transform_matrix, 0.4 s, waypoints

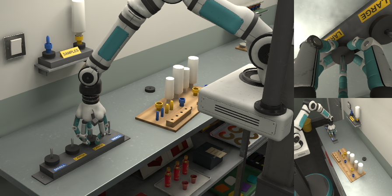R 531 321 52, 0 0 -100, 100 1 0, 43, tips 0 -29 146, 26 -8 146, 17 25 146, -17 25 146, -27 -9 146. Base. Camera -490 1265 865, 57 -70 -42, -76 -64 4
matrix: -0.006 1.000 0.002 0.531 1.000 0.006 -0.001 0.321 -0.001 0.002 -1.000 0.052; gripper: 0.043; thumb: 0.000 -0.029 0.146; index: 0.026 -0.008 0.146; middle: 0.017 0.025 0.146; ring: -0.017 0.025 0.146; little: -0.027 -0.009 0.146
base: 0.000 0.000 0.000

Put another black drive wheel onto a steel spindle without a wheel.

matrix: -0.020 1.000 0.000 0.531 1.000 0.020 -0.001 0.321 -0.001 0.000 -1.000 0.050; gripper: 0.052; thumb: 0.000 -0.035 0.146; index: 0.030 -0.010 0.147; middle: 0.020 0.029 0.146; ring: -0.020 0.029 0.146; little: -0.032 -0.010 0.146
